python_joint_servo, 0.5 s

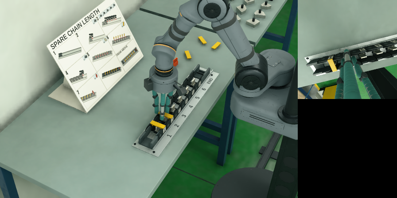R joints -74 55 24 127 -9 32 -17, 382 250 40, 2 0 -100, 48 -87 1, 29. Torso joints 716. Base. Camera -219 1397 1272, 37 -65 -67, -87 -49 0
arm.servo_j([-1.299, 0.954, 0.416, 2.219, -0.159, 0.566, -0.292])
arm.gripper.move(0.029)
torso.move(0.716)
base.move(0.000, 0.000, 0.000)

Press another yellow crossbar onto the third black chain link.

arm.servo_j([-1.282, 0.939, 0.354, 2.210, -0.179, 0.647, -0.312])
